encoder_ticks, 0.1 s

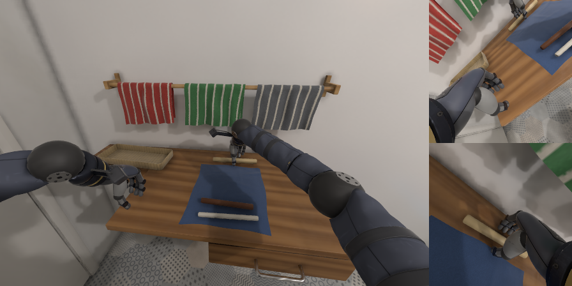R joints 88 2 -78 41 56 -68 42, 759 -26 817, 0 0 -100, 100 0 0, 45, tips 15 17 125, 21 77 126, 4 77 125, -12 78 122, -28 79 109. L joints 125 77 -111 131 -102 68 -132, 450 270 872, 0 0 -100, -98 17 0, 32, tips 15 -23 124, 21 -70 125, 4 -71 125, -13 -71 122, -28 -73 110. Torso joints 488. Base. Head 5 28. Camera 141 8 1228, 88 8 -47, 9 -100 0
3048,2072,1165,2517,2682,1279,2523,45,15,17,125,21,77,126,4,77,125,-12,78,122,-28,79,109,3473,2919,781,3542,886,2825,546,32,15,-23,124,21,-70,125,4,-71,125,-13,-71,122,-28,-73,110,488,0,0,2048,2105,2367

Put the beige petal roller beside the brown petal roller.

3048,2072,1165,2517,2682,1279,2523,37,15,22,125,21,72,126,4,72,125,-12,73,122,-28,73,109,3473,2919,781,3542,886,2825,546,32,15,-23,124,21,-70,125,4,-71,125,-13,-70,122,-28,-72,110,488,0,0,2048,2105,2367
